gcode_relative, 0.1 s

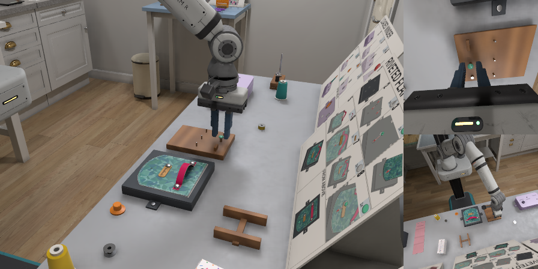R 665 258 42, 0 1 -100, -100 6 0, 20. Camera 845 -495 472, -25 83 -49, 95 30 2

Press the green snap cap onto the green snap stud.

G91 G1 X-0.3 Y0.1 Z-0.9
